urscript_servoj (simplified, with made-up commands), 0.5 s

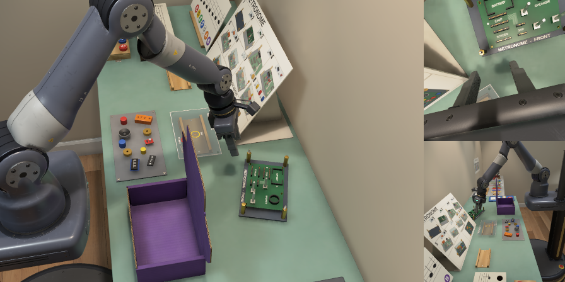R joints -22 52 84 -20 34 57, 568 163 95, 27 -9 -96, -32 -95 0, 52. Torso joints 566. Base. Camera 290 -728 1054, 16 68 -71, 98 -21 3
servoj([-0.3881, 0.9042, 1.4575, -0.3470, 0.5862, 0.9885])
rq_move(135)
set_torso([0.566])
set_base([0.000, 0.000, 0.0000])

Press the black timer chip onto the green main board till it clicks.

servoj([-0.5621, 0.8542, 1.6088, -0.2336, 0.5825, 1.0895])
set_base([0.000, 0.000, -0.0003])
